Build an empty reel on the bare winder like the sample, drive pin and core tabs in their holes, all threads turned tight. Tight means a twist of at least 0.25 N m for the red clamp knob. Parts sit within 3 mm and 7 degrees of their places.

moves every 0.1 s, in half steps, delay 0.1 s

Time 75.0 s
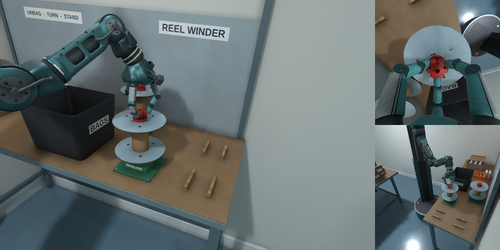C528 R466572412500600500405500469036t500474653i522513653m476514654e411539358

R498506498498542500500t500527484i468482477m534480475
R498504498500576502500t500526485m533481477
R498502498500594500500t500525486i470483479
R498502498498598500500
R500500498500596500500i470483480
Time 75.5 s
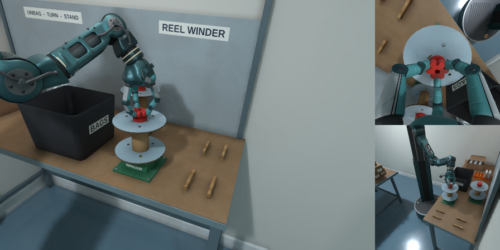C528 R466573412500600500403500525032t500475651i521512651m479512652e413533366

R500500498500590500500
R500500496498556500500t500522489i473484483m529483481
R500500496498520500500t500520490i476486485m526485484
Ri475485484m527484483
Rt500523488i471484481m530482480
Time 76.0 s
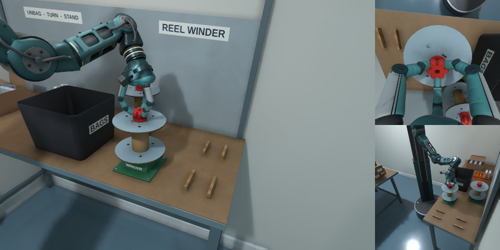C528 R466573412500600500429500571033t500475651i521512651m478513652e416527371

Rt500519491i476486486m525486485
Rt500507497i491495496m509495496
R500498496t500499500i501500500m499500500
Rt500499500
R500496498t500498500i501501500m499501500
R500496498t500498500i502501500m499501500
R500496498t500494500i505503500m495503500
R500496500t500487501i512507501m489506500
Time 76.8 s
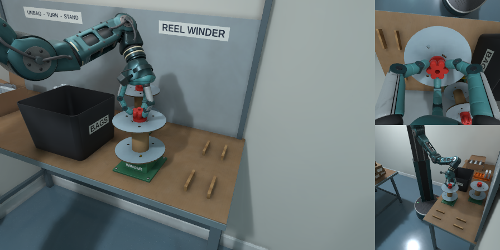C528 R466572411500600499429501571040t500472651i524514652m475515652e416527371

R500496500502492500500t500489501m488507500
R500496502502460500500m493504500
R500500500500426500500i503502500m498501500
R500500500500412500500
R500500498500410500500
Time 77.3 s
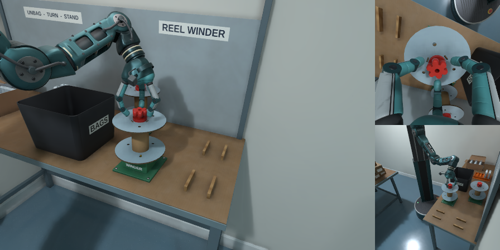C528 R466572412500600500408500540064t500460652i535520652m464521652e414531368

R500500498500408500500
R502500498500414500500
R502500500500446498500
hold
hold
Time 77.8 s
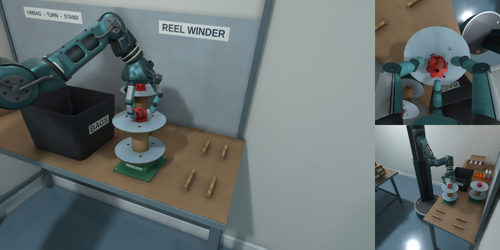C528 R466571411501600500404501474064t500460652i535520652m465520652e411538359

hold
hold
R500500498500504502500t500503500i498499500m502499500
R500502498500506502500t500508500i493496500m507496500
R500502500500506500500t500512500i490494500m510494500
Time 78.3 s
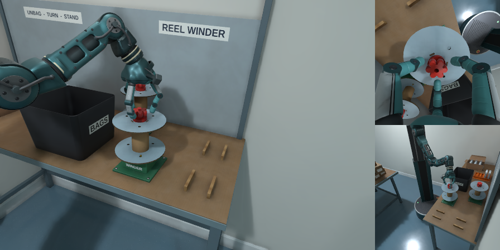C528 R466572411500600500403500476062t500461652i534520652m465520652e411538359

R500504502500506500500t500512500i490494500m510494500
Rt500512500i490494500m510494500
R500502500500502500500t500501500i490494500m510494500
R498504498t500506497i494497497m506497497
R498504498500508500500t500516492i483490490m519489489
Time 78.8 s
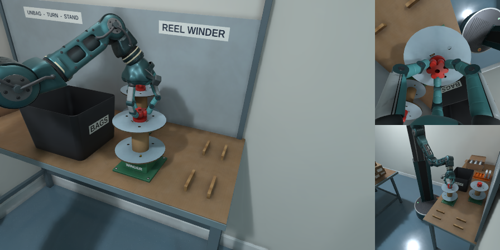C528 R466572412500600500402500479037t500472653i522513653m477514654e411538360

R500504498500546500500t500528486i472484480m530483479
R500502498500580500500t500529485i470482479m532481478
R500500498500560500500t500527486
R500500498500522500500t500521490i477486486m525485485
Rt500520491i478487487m523486486
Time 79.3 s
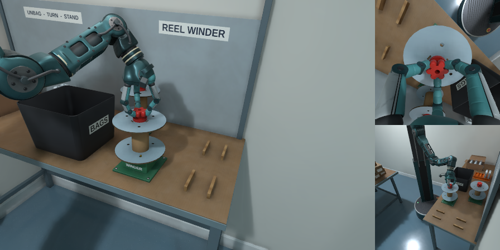C528 R466573412500600500402500520033t500475651i521512651m478513651e412535364

Rt500522490i475485485m526484484
R500500498500508500500t500526486i471483480m531481479
R500500498500546500500
R500500498500578502500i471483480
R500498498498560500500
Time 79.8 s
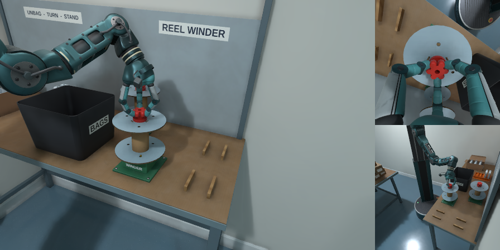C528 R466573412500600500409500541033t500475651i521512651m478513651e412533366

hold
hold
hold
R500500498502534500500
R500500498500562500500
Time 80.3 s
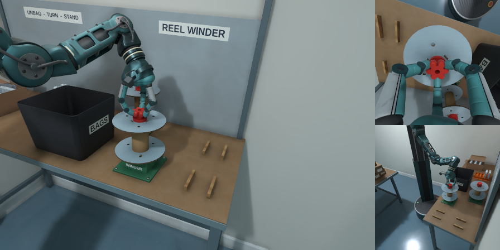C528 R466573412500600500419500558033t500475651i521512651m478513651e414530369

R500498498500546500500
R500498496500518500500
R500498496500508500500
hold
Rt500520491i477486487m524485486
Rt500507498i492495497m509495497
R500496498t500499500i501500500m499500500
Rt500499500
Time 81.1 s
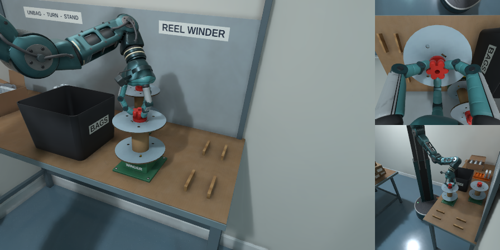C528 R466573412500600500435500576034t500474651i521512651m478513651e417526372

R500494498500504500500t500499499i501501499m499501499
R500484498500494500500t500499499i502501499m499500499
R500474498502484500500t500495499i506503500m497502499
R498466496504476498500t500488501i512507501m490506500
R494460494506468494500t500483501i516509501m485508501
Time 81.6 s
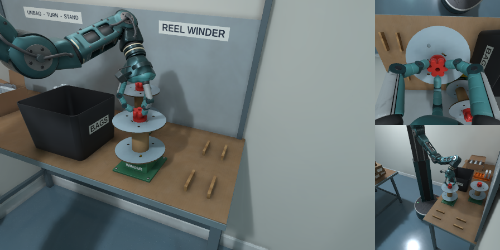C528 R466569411500600500432500573041t500471651i524514651m474515651e416526372

R489458491507466487500t500485501i514508501m486508501
R487460487509470485500
R483462481513472483500
R480466479516476479500i502501500
R478472476518480477500
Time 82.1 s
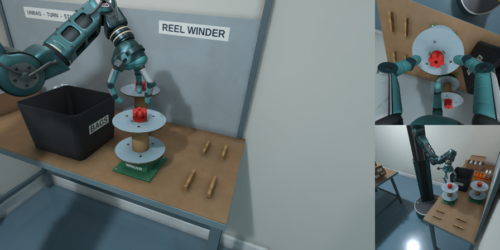C528 R463558409511599510414504551078t500452652i540523652m459524652e410535365

R476474474520484476500
R472478472522488474500
R470482470524492474500
R474488472522494478500
R478492476517498483500
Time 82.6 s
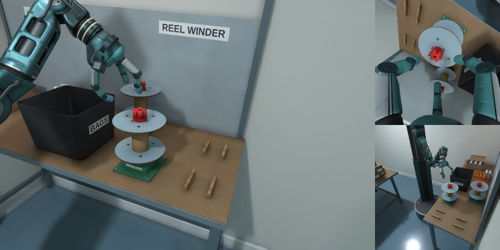C528 R457551402531590532410517541079t500452652i541524652m458524652e398548349

R489496487509500491500
R498500496
R502502502500500500500
hold
R500500500
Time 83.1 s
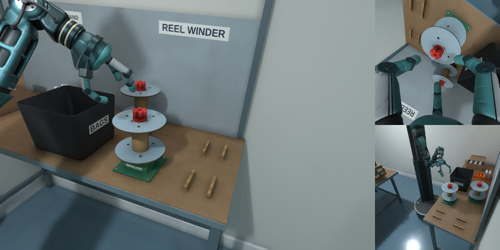C528 R454550399537584540411520541079t500452652i541524652m458524652e392551342

hold
hold
hold
hold
hold
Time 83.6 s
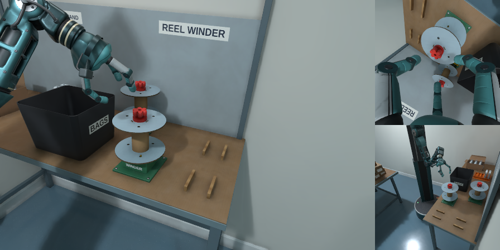C528 R454550399537584539411520541079t500452652i541524652m458524652e392551342

hold
hold
hold
hold
hold
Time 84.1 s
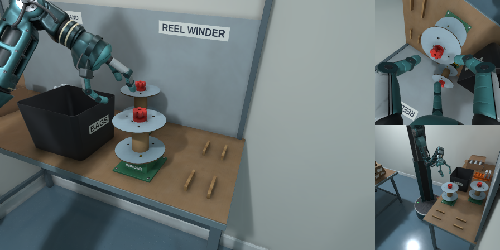C528 R454550399537584539411520541079t500452652i541524652m458524652e392551342

hold
hold
hold
hold
hold
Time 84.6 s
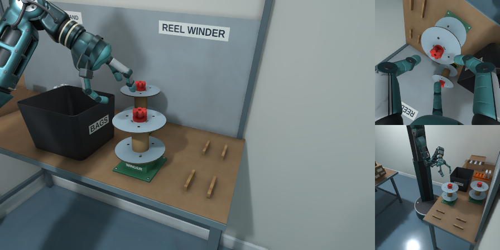C528 R454550399537584539411520541079t500452652i541524652m458524652e392551342

done
